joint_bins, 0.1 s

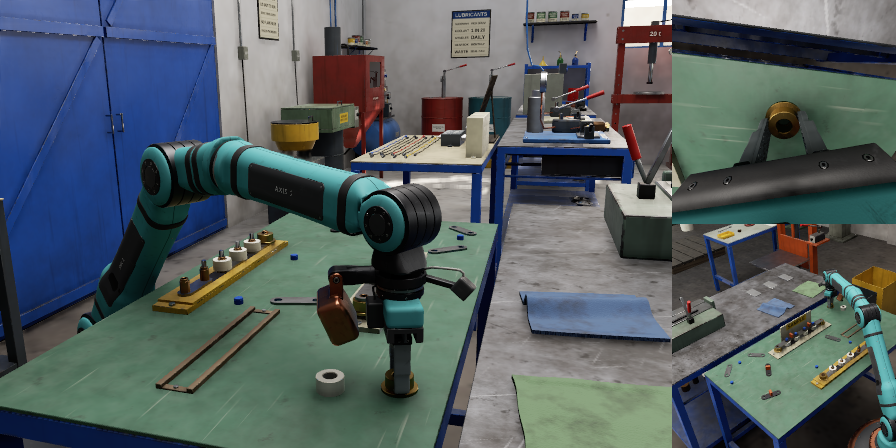R joints 22 36 59 0 85 133, 931 -359 21, 0 0 -100, 42 -91 0, 38. Base. Camera 1164 -1110 429, -38 89 -24, 92 39 -2

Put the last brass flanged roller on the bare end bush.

128 122 135 128 127 128 66 128 128 128
